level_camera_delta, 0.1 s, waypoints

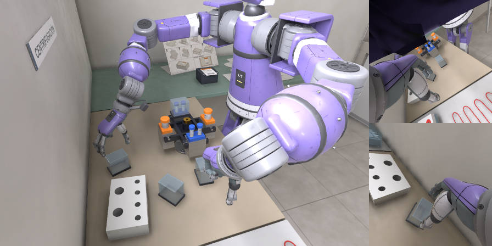R -253 545 646, 1 100 0, -77 0 -63, 82, tips 15 -2 125, 24 95 126, 6 95 126, -10 40 66. L 85 406 348, 0 100 0, 24 -1 -97, 61, tips 15 -9 124, 24 -84 125, 6 -84 126, -10 -40 66. Base. Camera 657, 0 56 83, 100 0 0

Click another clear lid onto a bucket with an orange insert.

R496515499500503500499t500500500i500500500m500500500r500500500 L500500501500499500501t500501500i500500500m500500500r500499500 B499500500
